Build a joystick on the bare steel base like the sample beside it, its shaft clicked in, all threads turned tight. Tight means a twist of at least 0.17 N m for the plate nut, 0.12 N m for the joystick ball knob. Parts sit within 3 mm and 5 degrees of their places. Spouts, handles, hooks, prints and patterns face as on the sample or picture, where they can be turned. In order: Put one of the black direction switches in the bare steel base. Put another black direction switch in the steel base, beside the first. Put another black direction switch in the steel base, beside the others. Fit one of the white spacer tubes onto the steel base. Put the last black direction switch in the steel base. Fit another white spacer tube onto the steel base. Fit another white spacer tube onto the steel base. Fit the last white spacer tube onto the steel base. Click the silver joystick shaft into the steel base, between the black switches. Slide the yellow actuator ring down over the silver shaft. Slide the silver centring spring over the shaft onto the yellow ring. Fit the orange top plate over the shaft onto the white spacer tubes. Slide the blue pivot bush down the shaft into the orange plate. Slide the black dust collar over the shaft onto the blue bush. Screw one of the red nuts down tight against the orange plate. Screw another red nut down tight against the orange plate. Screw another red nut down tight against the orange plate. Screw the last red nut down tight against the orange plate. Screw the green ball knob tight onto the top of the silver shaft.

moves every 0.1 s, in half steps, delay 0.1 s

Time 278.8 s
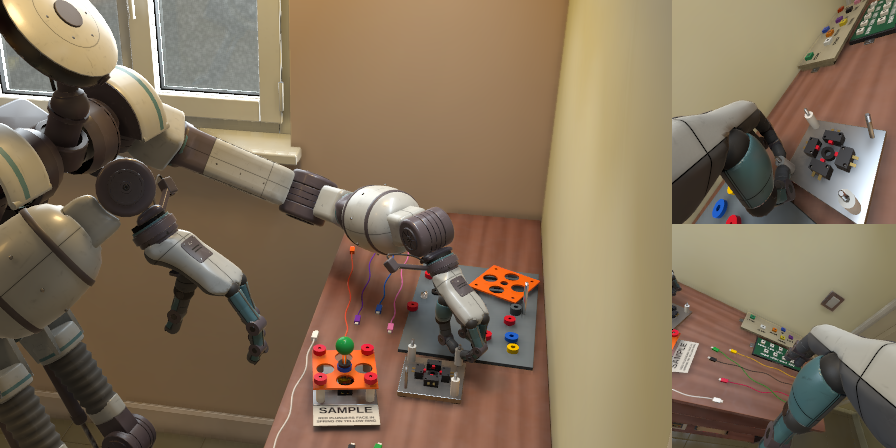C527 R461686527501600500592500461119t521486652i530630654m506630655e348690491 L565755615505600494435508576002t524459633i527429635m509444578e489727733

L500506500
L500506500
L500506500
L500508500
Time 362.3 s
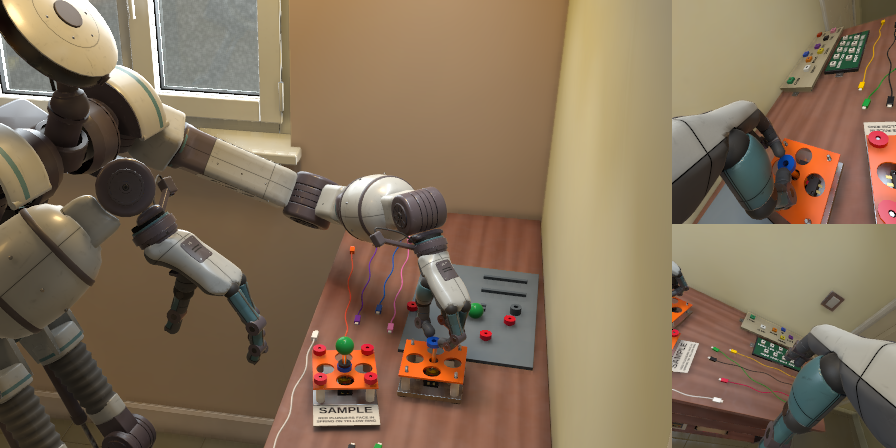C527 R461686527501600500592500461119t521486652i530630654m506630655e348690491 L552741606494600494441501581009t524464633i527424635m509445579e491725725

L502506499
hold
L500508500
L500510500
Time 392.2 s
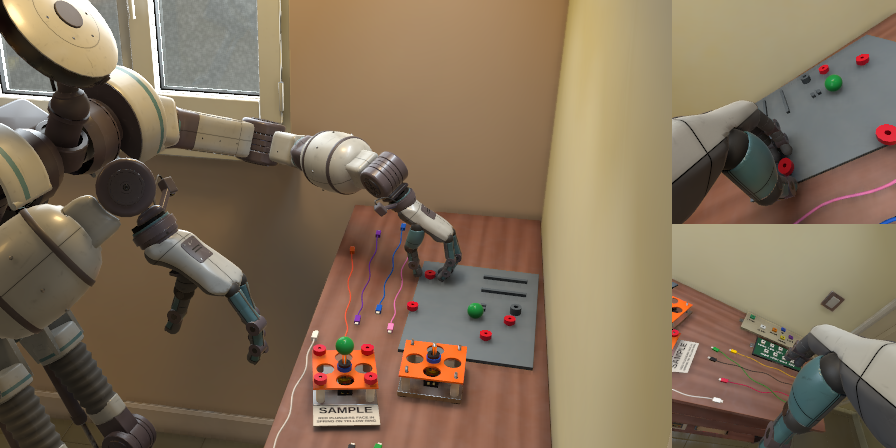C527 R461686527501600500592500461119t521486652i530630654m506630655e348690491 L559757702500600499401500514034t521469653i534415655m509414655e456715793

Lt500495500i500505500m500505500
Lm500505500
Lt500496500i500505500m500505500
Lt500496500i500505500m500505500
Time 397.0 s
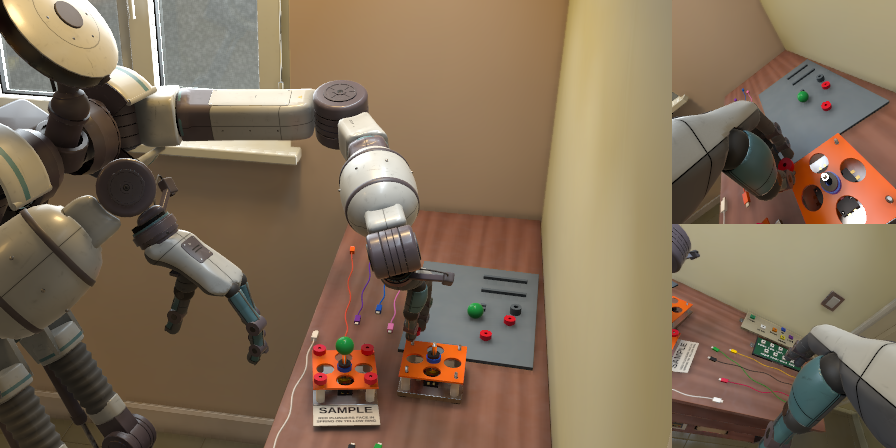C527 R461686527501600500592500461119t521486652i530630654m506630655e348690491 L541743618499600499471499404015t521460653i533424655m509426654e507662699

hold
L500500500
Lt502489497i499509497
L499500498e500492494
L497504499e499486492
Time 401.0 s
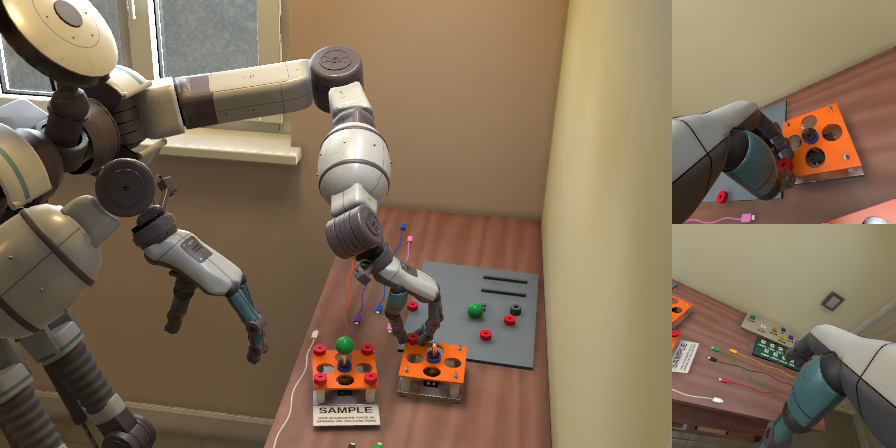C527 R461686527501600500592500461119t521486652i530630654m506630655e348690491 L540747618499600501400499496013t522460653i534425654m509426654e505651725

L501504502497582503500
L503504501497582503500t501489497
L501504502497582503500t501490497
L501504502498582501500t501491497i499508497m501502499
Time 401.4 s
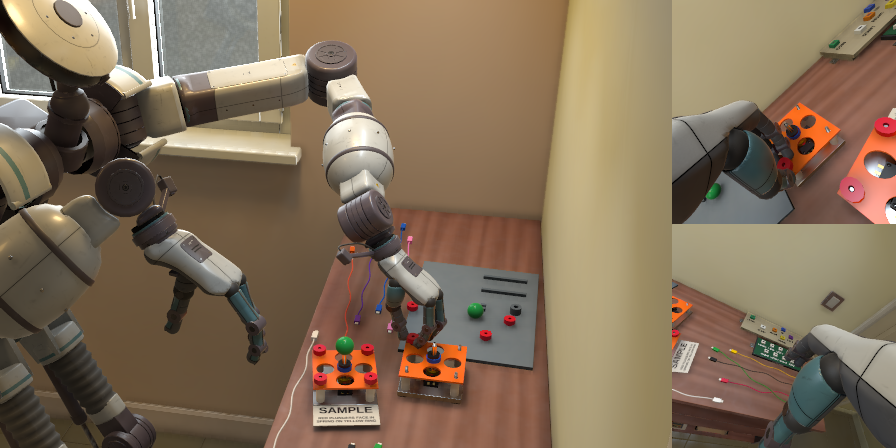C527 R461686527501600500592499461119t521486652i530630654m506630655e348690491 L540747619499600501414499551013t522459653i534425654m508426654e502653740

L500504500497580503500
L499502498493572509500
L496502495493564515500t501489497i498509498m500504499
L494502496495566515500t502485496i498510497m500506498
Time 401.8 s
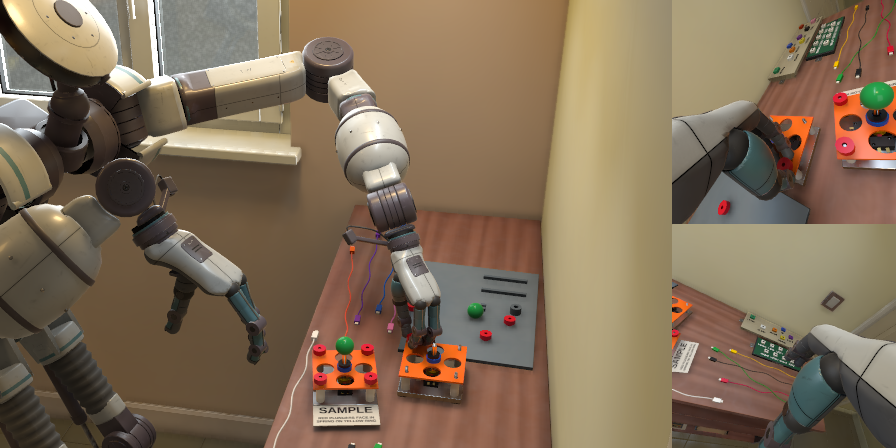C527 R461686527501600500592500461119t521486652i530630654m506630655e348690491 L540747619498600500453499588014t522459653i534425654m509426654e500653746

L492504496498578507500
L496506501499594496500m500505498
L498506501497602491500t502486496i498509497m500504499
L500506500497598492500t502487497
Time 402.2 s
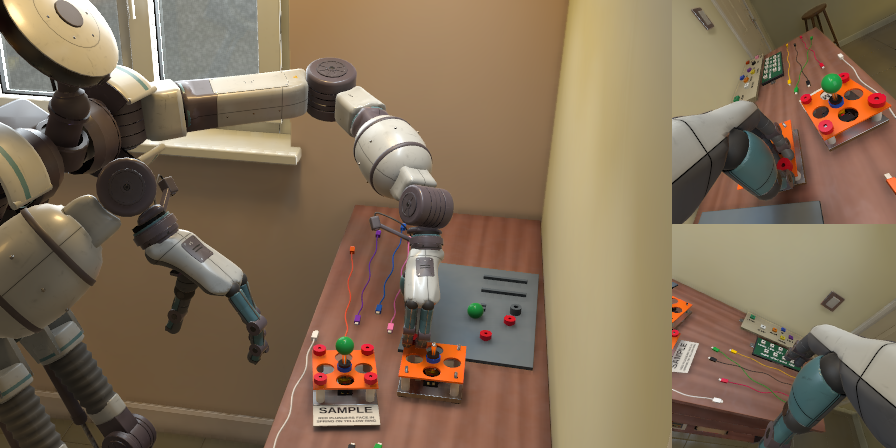C527 R461686527501600500592500461119t521486652i530630654m506630655e348690491 L540747619496600501504500600013t521459653i534426654m509426654e501666744

L500504500499590498500t502488497i498508498m500503499
L499504498501584502500t501489497
L499506498501582504500t501490497
L497504499503582503500t501491497i499508497m500502499
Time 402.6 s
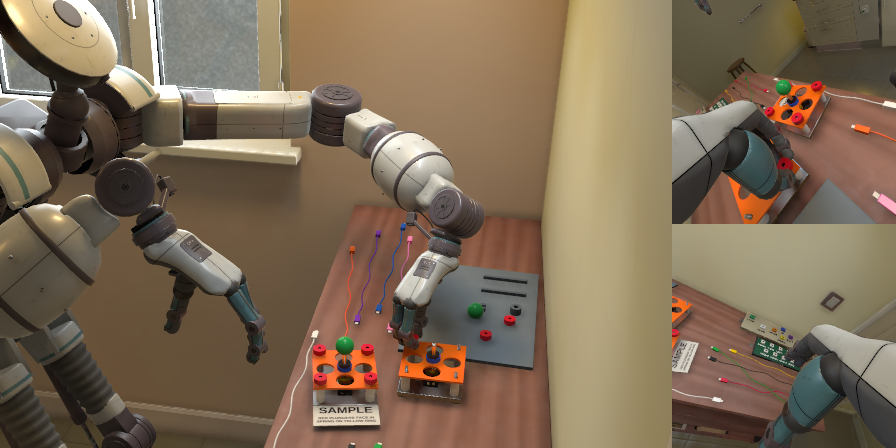C527 R461686527501600500592499461119t521486652i530630654m506630655e348690491 L541747619500600499563501578013t522459653i534425655m509426655e504676731

L497504499503578501500t501492498i499507498
L497504499504564501500t501492498i499506498
L498502501504542501500t501493499i499504499
L498504501504510501500t500498500i500502500m500501500
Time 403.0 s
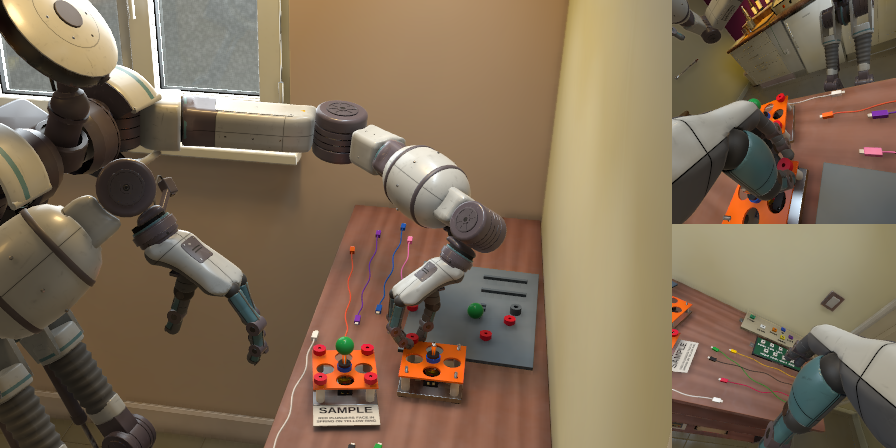C527 R461686527500600500592500461119t521486652i530630654m506630655e348690491 L541747618499600498593501537014t522460653i534426654m509426654e507679715

L499504503503480501500t499500500i500499500m500499500
L499504503503452501500
L499504503502430499500t500500499m500498500
L499502503500420500500t501500499i500499500
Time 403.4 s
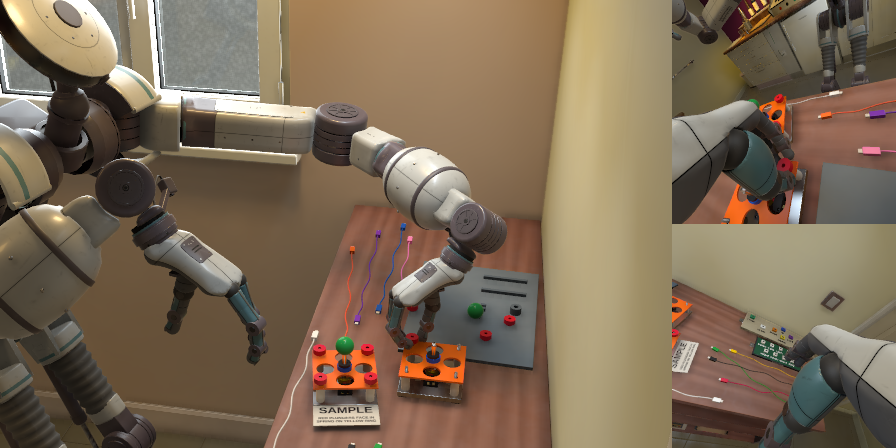C527 R461686527501600500592500461119t521486652i530630654m506630655e348690491 L541747618499600500590501544017t521462653i534425655m509425654e506680717

L499500503498416501500t501502500i500497500m500497500
L501502502498416501500t501504500i500495500m500495500
L501502502500416500500t501504500i500496500
L501502502498416501500t501502500i500498500m500496500
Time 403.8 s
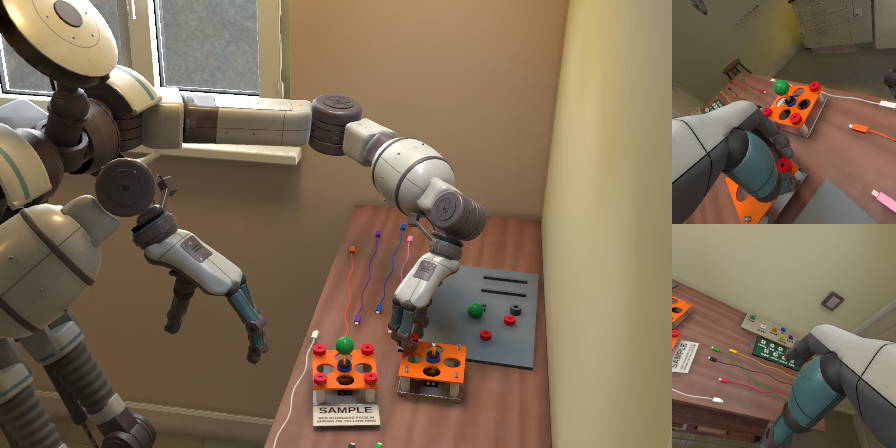C527 R461686527501600500592500461119t521486652i530630654m506630655e348690491 L541747619500600501553500585022t521464653i534422655m509422654e503680734

L501502502498416501500t500499500
L504502501498416501500
L506502498500414500500i498500500m500500501
L506502498499414498500i498499500m500501501
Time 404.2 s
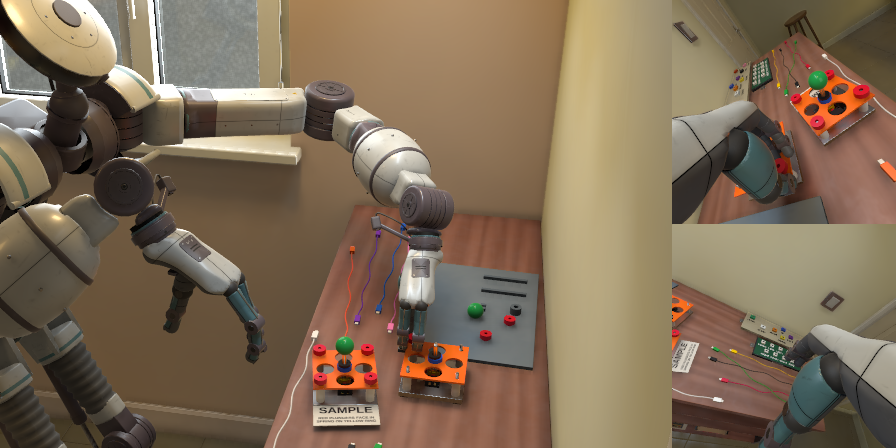C527 R461685527501600500592499461119t521486652i530630654m506630655e348690491 L540747619499600501500499600025t522465653i535421654m509418654e500676747

L504502501499414498500m500502501
L498504501499416498500m500503500
L501504502500414500500
L501504502500414500500i501500500m499505499
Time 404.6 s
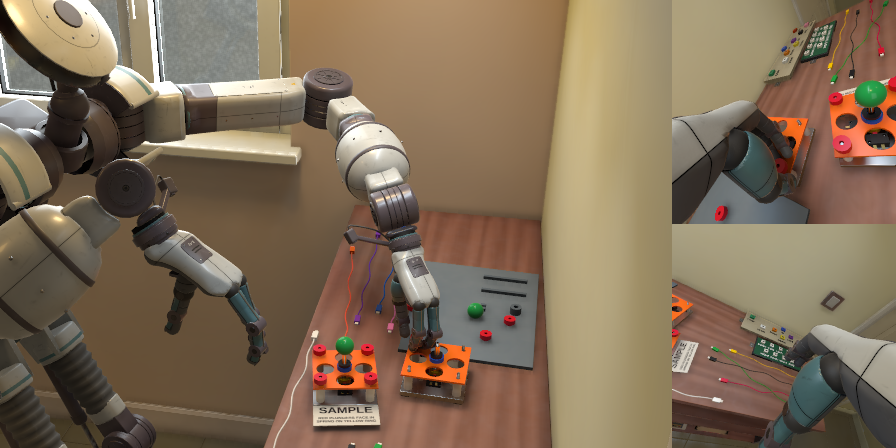C527 R461686527501600500592500461119t521486652i530630654m506630655e348690491 L540747618499600500446499584026t522465653i533420654m509417655e499671750

L501504502502414499500m499506499
L500504500502416499500m499507499
L498504501502416499500m500507498
L498504501502416499500m500507498
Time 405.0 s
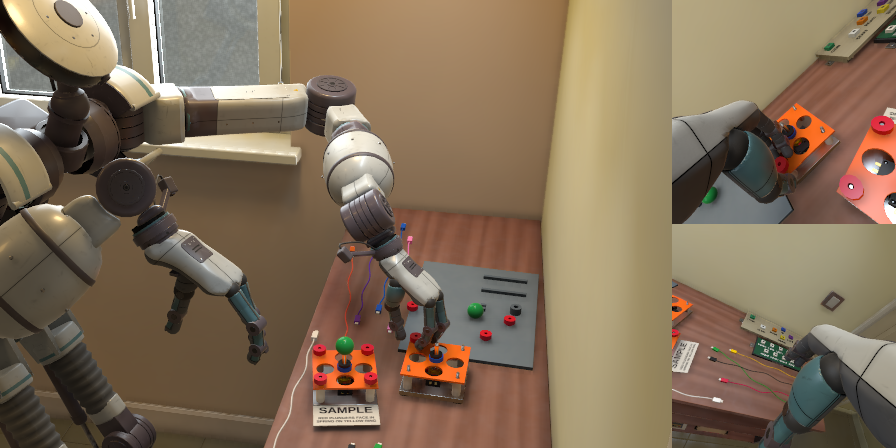C527 R461686527501600500592500461119t521486652i530630654m506630655e348690491 L540747618498600499409499541025t522465653i534420654m509417656e501674744

L497502499504414499500m500507498
L497502499504414499500
L497500497504416499500
L497500497504416499500m500505498
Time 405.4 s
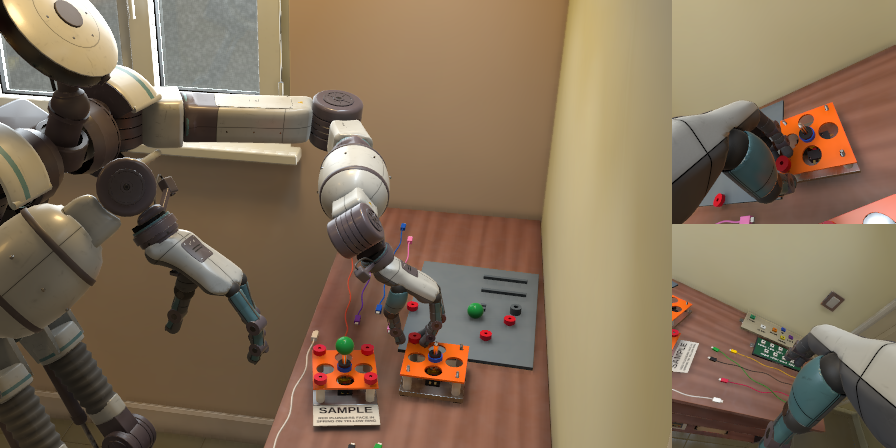C527 R461686527500600500592500461119t521486652i530630654m506630655e348690491 L541747619499600499401498485024t522465653i534420654m509421655e505679730

L497500497504416499500
L497500497502416499500
L497500497502416499500m499503498
L497500497502416499500t500499500i499502500m499504498
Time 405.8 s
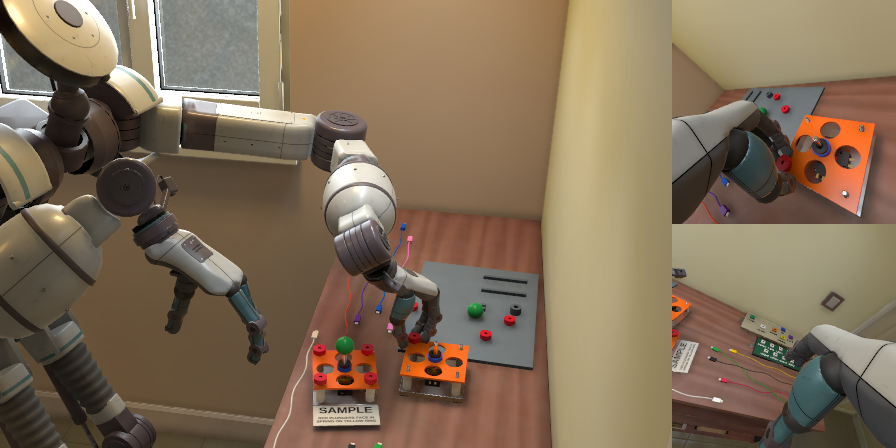C527 R461686527500600500592500461119t521486652i530630654m506630655e348690491 L541747618499600499425498434024t522465653i534419654m509422654e506685714

L497498497504428499500
L499498498504446501500i499503500m500503499
L499498498503468501500t500499500m500501500
Li499504499m501500501
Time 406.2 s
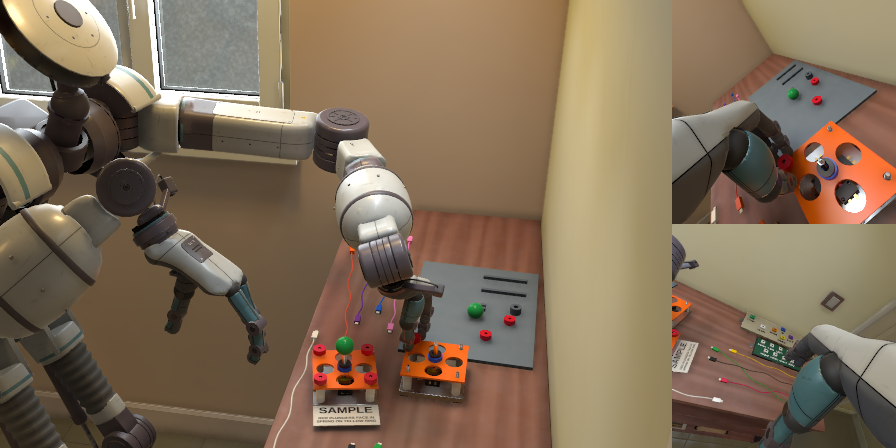C527 R461686527500600500592500461119t521486652i530630654m506630655e348690491 L541748618499600500464499407022t522464653i534419655m508425653e507677702

L498498501500494500500i499504499
Li499504499m501499501
Li499504499
L497498499502502499500t500498500i500502499e501478497
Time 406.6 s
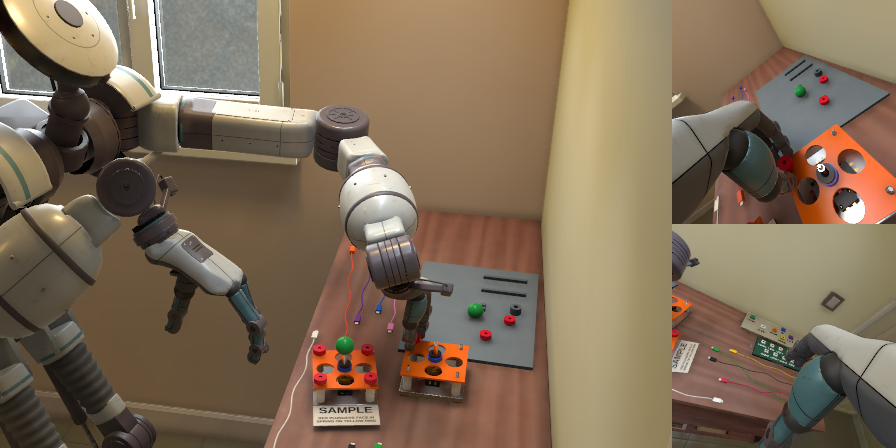C527 R461686527501600500592500461119t521486652i530630654m506630655e348690491 L541748618499600499470499404021t522464653i534420655m509424654e507676700

L500496500502514499500t500495500i500501499e502458499
L502492499501532497500i500501500e502436506
L502492499501554497500t499500500i500501500e500422523
L498496501500576500500t500492497i499505499m499505498e499430545
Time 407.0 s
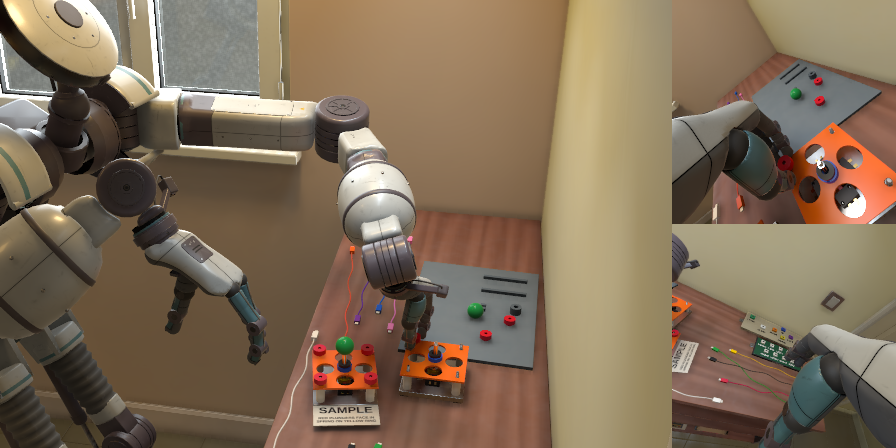C527 R461686527501600500592500461119t521486652i530630654m506630655e348690491 L541747618499600501461500408018t522460653i534420654m509423654e507669701

L498496501500596500500t502481493i498511497m499511496
L496498501498610501500t503473490i498515495m499515494
L497498503498616501500t503475490i498515495m499514494
L497498503498618501500t503474490i498516495m500514494
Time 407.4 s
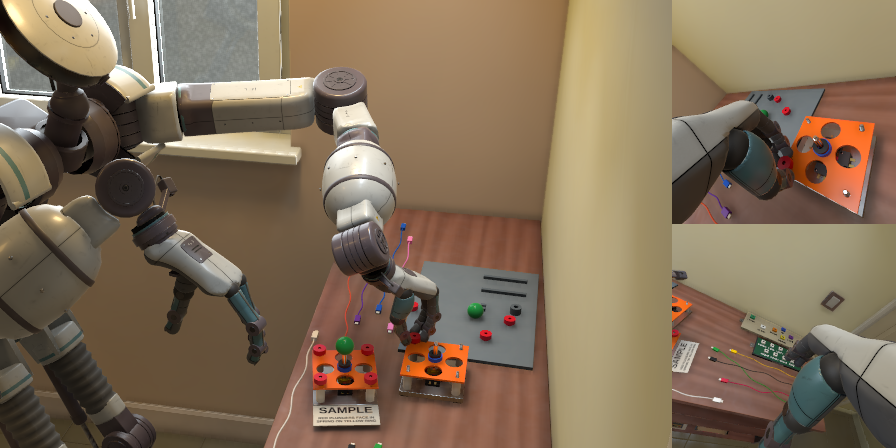C527 R461686527501600500592500461119t521486652i530630654m506630655e348690491 L540747618500600501414501449014t521457652i534421654m508425654e507659714

L499498503498620501500m500512495e476492625
L499498503496616501500t503476491i497515495m500510495
L501498502496604501500t503478492m500509496e474492590
L501498502497590503500t503480493i497513496m500508496
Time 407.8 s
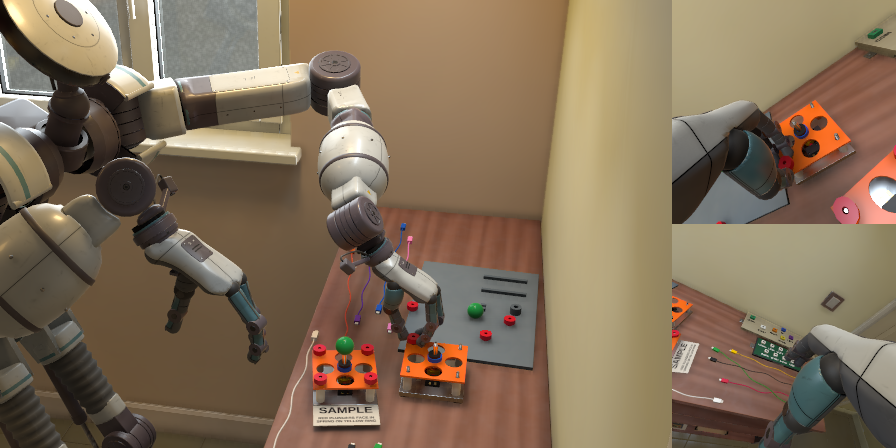C527 R461685527501600500592499461119t521486652i530630654m506630655e348689491 L540747619501600501404501528012t521457652i534421654m509427654e503657737

L501498502499580503500t502482494i498513496m500507497
L500500500499568503500t502483494i498512496e490488525
L503500501497558503500m500507497
L500498500499552503500t502484495
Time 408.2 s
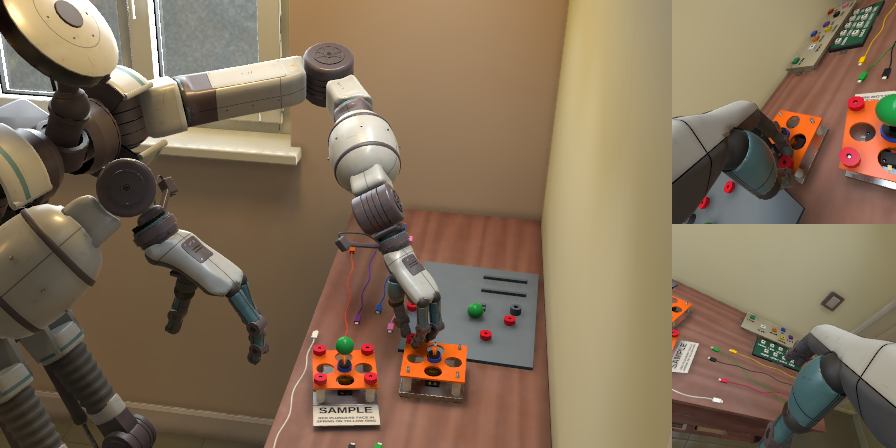C527 R461686527501600500592500461119t521486652i530630654m506630655e348690491 L540747619501600500435500576012t522457652i534421655m509427654e500655747

L501500502499552503500m500506498
L500500500499552503500m500506497
L502500499499552503500i498512497
L500500500500552500500e504566501
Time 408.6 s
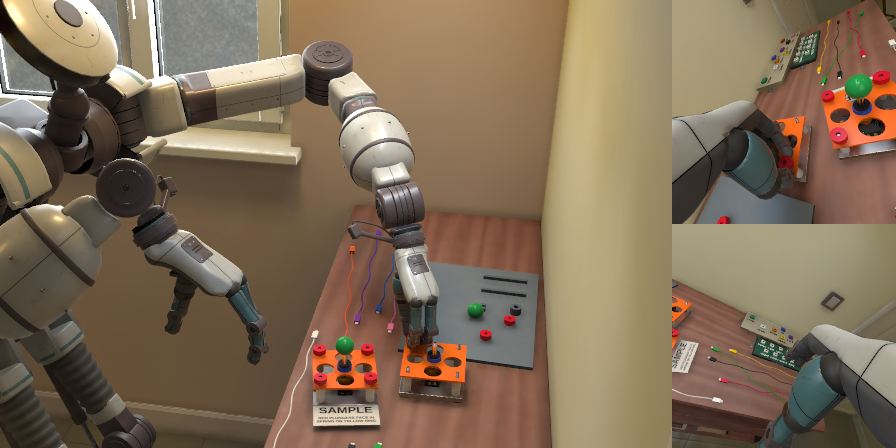C527 R461686527501600500592500461119t521486652i530630654m506630655e348689491 L540747619500600499467501594013t522457652i534421654m509427654e499656748

L500500500500554500500e504586499
L500500500500558500500e506594487
L500500500501570502500t501485495m500506498e508598468
L500502500501580502500i498511496
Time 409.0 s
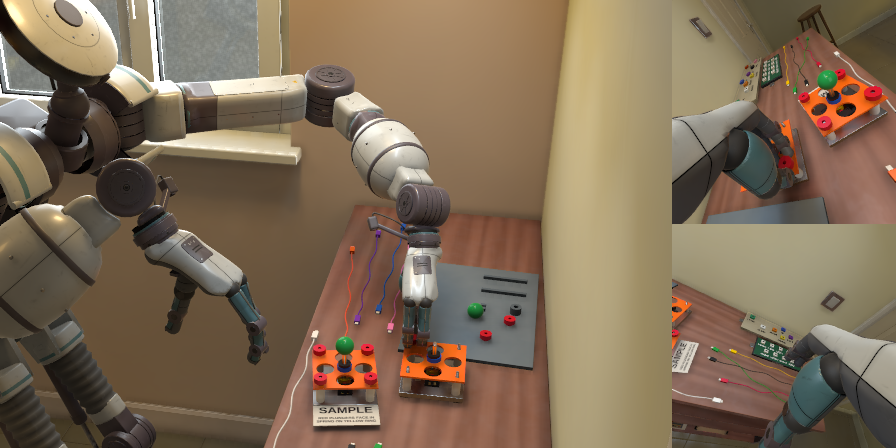C527 R461686527501600500592500461119t521486652i530630654m506630655e348689491 L541747619500600499504501600013t522457652i534421655m509426654e500671747

L500502500501590502500t501486496
L501500497500600500500i498511497
L499500498502604499500e526508381
L499500498502598499500t503486495
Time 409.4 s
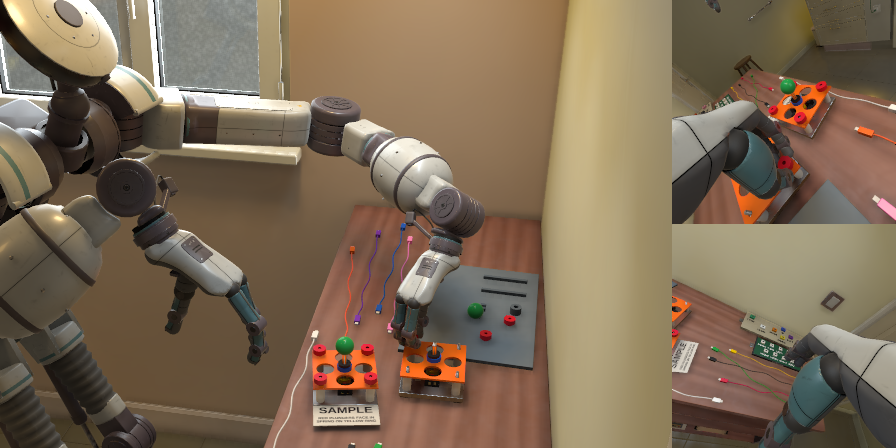C527 R461686527500600500592500461119t521486652i530630654m506630655e348689491 L542747619499600498560503580013t520457652i534421654m509426654e503683733

L497500499504584501500
L498500501504562501500t503487496i498509497m500506498
L499500503504534499500t502492498i499505499m500503499
L499500504504500499500t500498500i500501500m500499500e501490497
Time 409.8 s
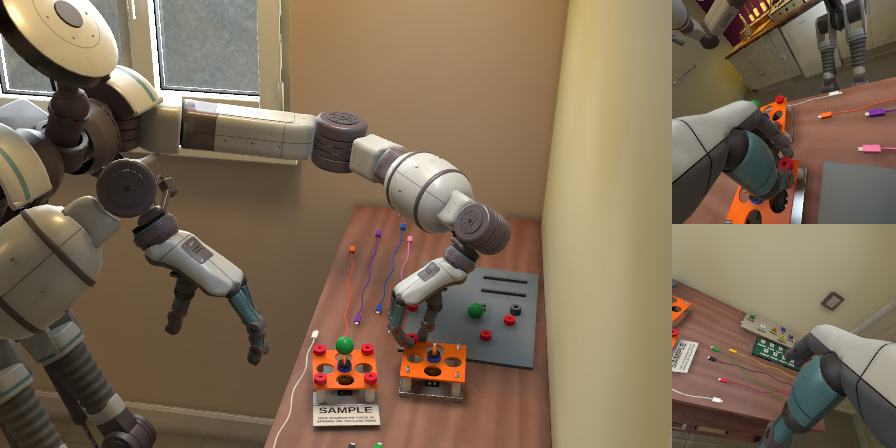C527 R461686527500600500592500461119t521486652i530630654m506630655e348690491 L542747618497600498594503533013t520458652i534423655m508427654e506683713

L500500506504478499500t500499500i500499500
L500500506502470499500t500499500i500498500m500498500
L500500506501470497500t501500500i500498500
L499500504501470497500i500498500m500498500
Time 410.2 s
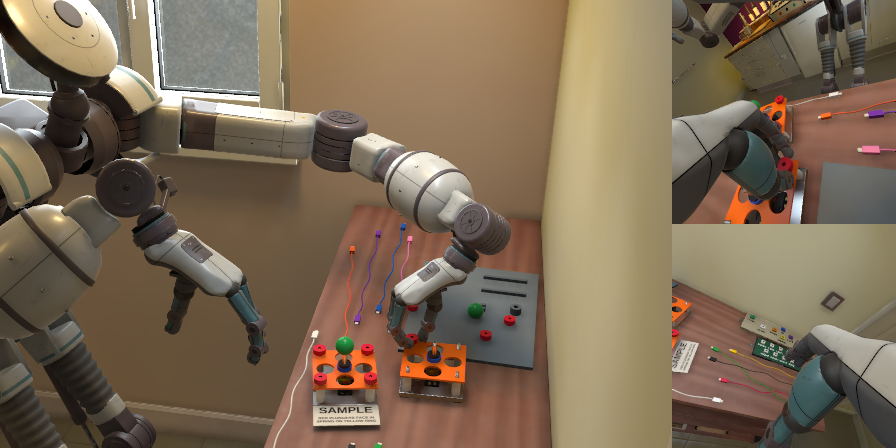C527 R461686527501600500592500461119t521486652i530630654m506630655e348690491 L541747618497600499592503540016t519460653i534422655m508425654e506683715

L501500504501470497500t501503500i500496500m500496500
L501500504500470500500t501506500m501494500
L501498504498456501500i500498500m501493500e492494556
L502500506496424501500t501504500m501496500
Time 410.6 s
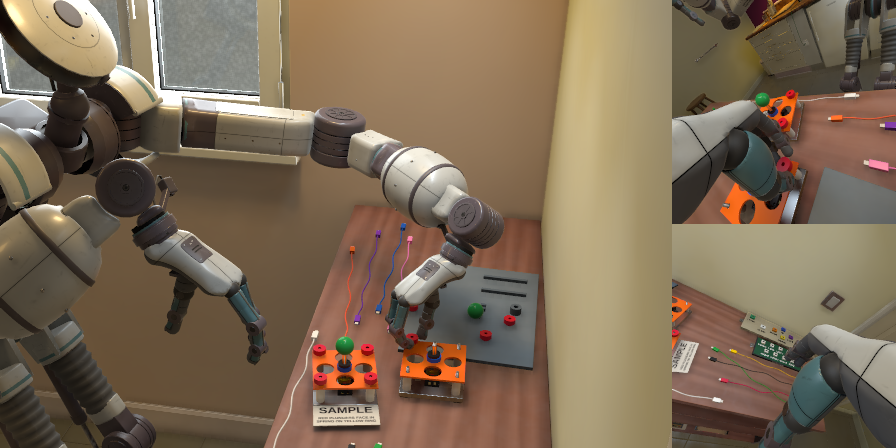C527 R461686527501600500592500461119t521486652i530630654m506630655e348690491 L541747619498600499582502557023t520462653i534418655m508420654e505684722

L501498508493400505500m500499500e471494624
L497498510489398504500m500501500e466492626
L496494508486404503500e467470611
L497496503489418500500m500501500
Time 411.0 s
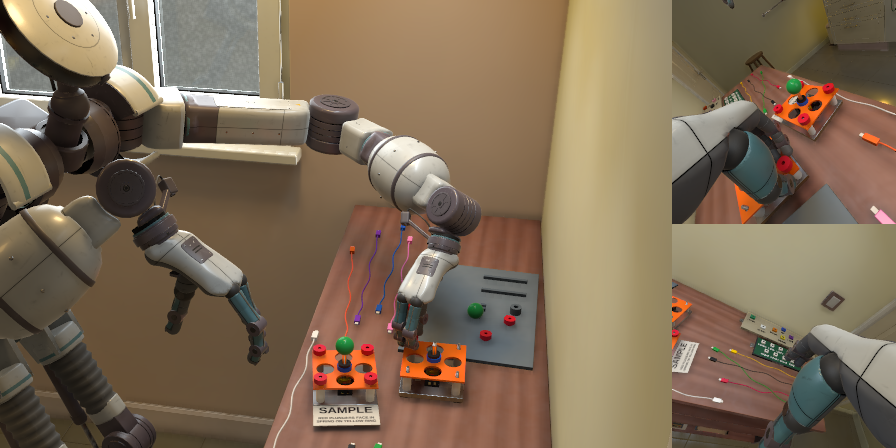C527 R461686527501600500592500461119t521486652i530630654m506630655e348690491 L541746620497600495537506593028t521466653i534417655m509417654e501682742

L496498499493434498500i499501500
L495502498497444497500e488460534
L496502499497448499500
L497498499497450499500e495452517
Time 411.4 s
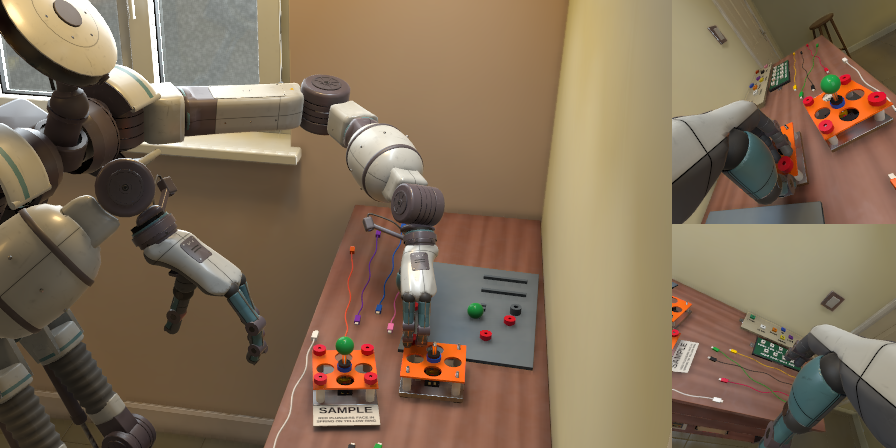C527 R461686527501600500592500461119t521486652i530630654m506630655e348689491 L540746620500600491488509599028t521466653i534418655m509418654e497675754

L496500499499450498500
L495498498499450498500
L495500498500448500500
L497500499500448500500e503512490
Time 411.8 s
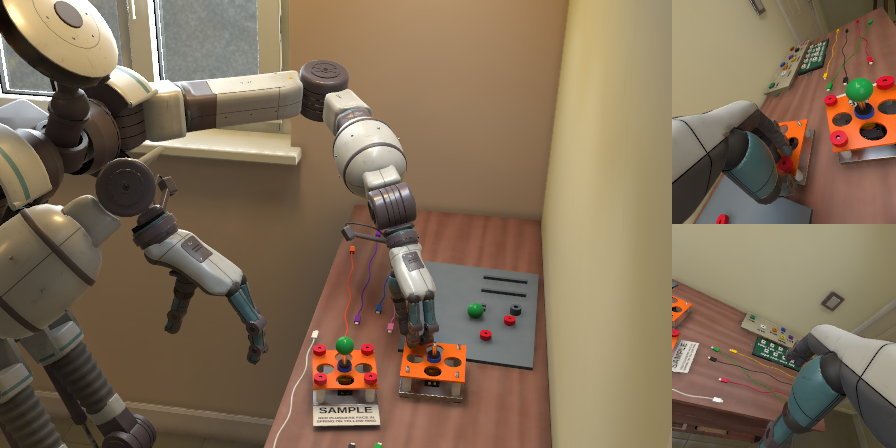C527 R461686527501600500592500461119t521486652i530630654m506630655e348690491 L539746620504600491455510589028t521466653i533418655m509418654e497668756

L497500497502442499500
L499500496501430497500e515516463
L496502495501418497500
L497500492502404499500e530518417
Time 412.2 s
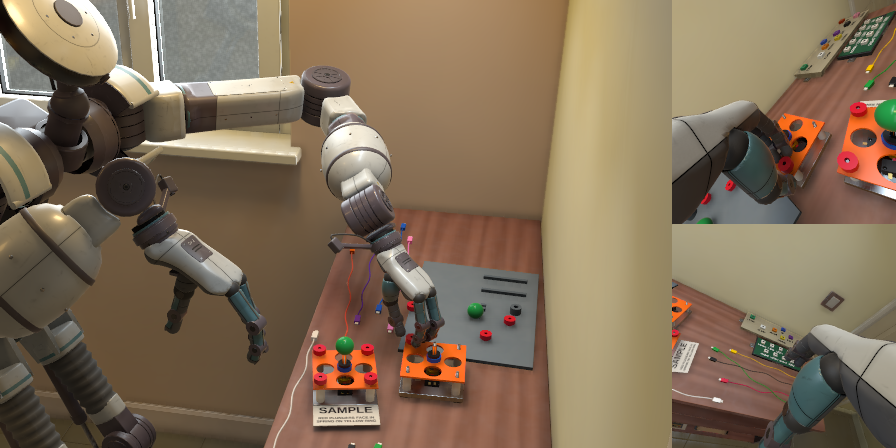C527 R461686527500600500592500461119t521486652i530630654m506630655e348689491 L539746619506600493423509563028t521466653i533418655m509418654e498671752

L499500492503392501500e536518386
L501502491504384505500e536518367
L504504492504380511500e529524365
L504504494502380512500e521524366
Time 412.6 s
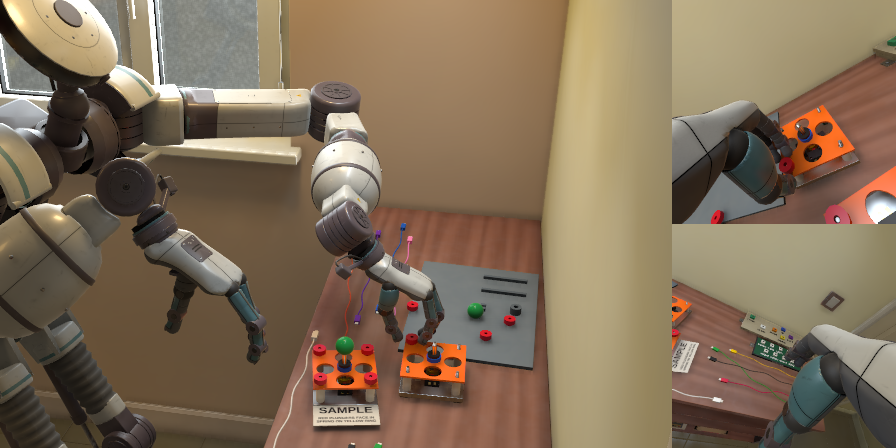C527 R461686527500600500592500461119t521486652i530630654m506630655e348690491 L539746619507600498400507497028t521466653i533418655m509418654e504675734

L503504497501380510500e516488369
L504502499502388506500e511446380
L506494500503402501500i500501500e505420394
L503496501504424501500e499432420
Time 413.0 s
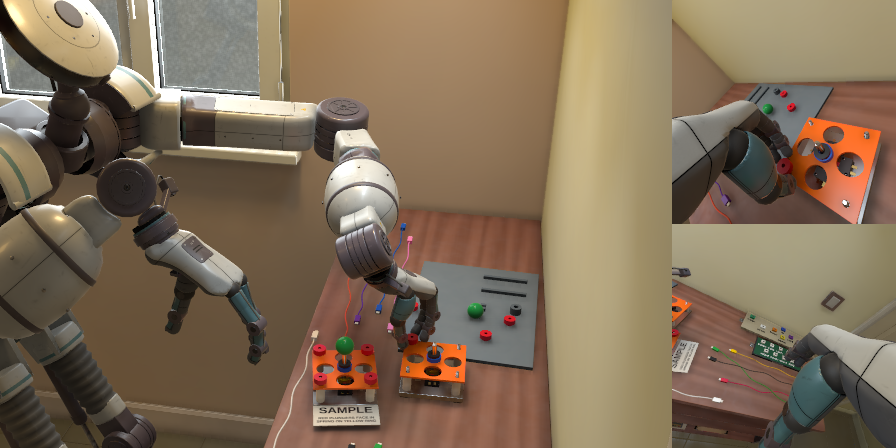C527 R461686527500600500592500461119t521486652i530630654m506630655e348690491 L541747618500600499433499425027t521466653i533418655m509418654e507674709

L501498502503444501500t501496499i500503499m500502499e497450444
L501500502501468502500t500499500i500501500m500502500
L503500501501486502500t501498500i500502500
Lt501493499i500504499m500503499
